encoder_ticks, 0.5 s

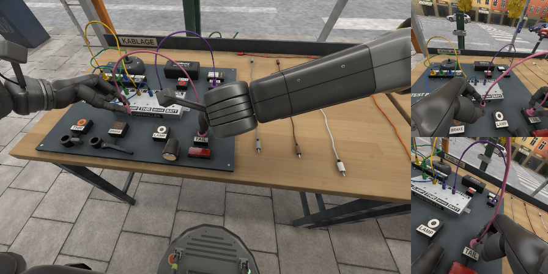R joints 122 15 -106 121 63 -70 120, 424 62 59, 1 25 -97, 100 0 1, 0, tips 16 37 124, 16 57 126, 6 44 65, -10 41 57, -21 41 52. L joints 52 100 -36 132 94 -37 64, 421 268 130, 12 -66 -74, -98 -18 0, 1, tips 14 -35 125, 16 -58 127, 6 -44 66, -10 -42 59, -22 -41 53. Torso joints 186. Base. Camera 147 12 418, 57 9 -82, 12 -99 -2
3439,2215,840,3425,2765,1246,3415,0,16,37,124,16,57,126,6,44,65,-10,41,57,-21,41,52,2636,3182,1636,3550,3116,1626,2772,1,14,-35,125,16,-58,127,6,-44,66,-10,-42,59,-22,-41,53,186,0,0,2048

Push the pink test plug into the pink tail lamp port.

3440,2213,842,3427,2765,1243,3417,0,20,72,105,24,19,103,6,45,63,-10,42,56,-21,42,51,2638,3183,1637,3550,3119,1625,2771,0,15,-45,122,18,-48,124,6,-44,66,-10,-42,59,-22,-41,53,186,0,0,2048
